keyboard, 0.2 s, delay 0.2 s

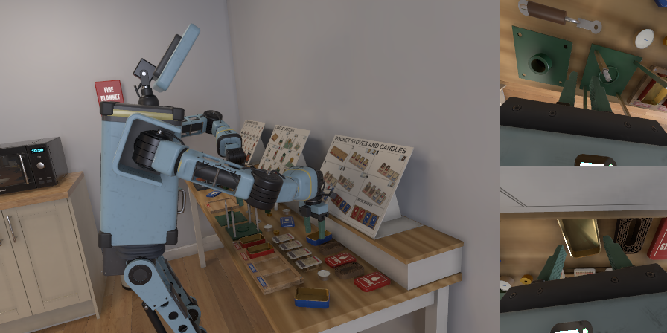R 188 547 1136, 0 100 -1, 52 -1 -86, 64. L -95 478 1364, -1 100 -1, 34 0 -94, 23. Base. Camera 1386, -2 23 97, 99 10 0

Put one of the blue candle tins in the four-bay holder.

R> f1
